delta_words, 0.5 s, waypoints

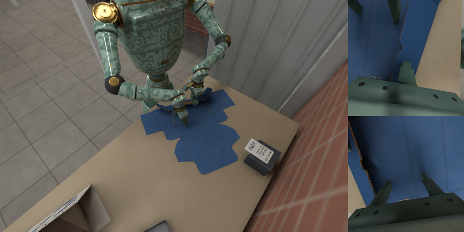R 36 820 567, 16 99 6, 38 0 -93, 80. L 98 795 694, -13 99 -6, -39 0 92, 0. Base. Camera 836, -2 81 58, 100 2 0

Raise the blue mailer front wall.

R left 1 down 9 near 1 tipaway 0 open 1 L right 1 down 11 away 1 tipaway 1 B500500500
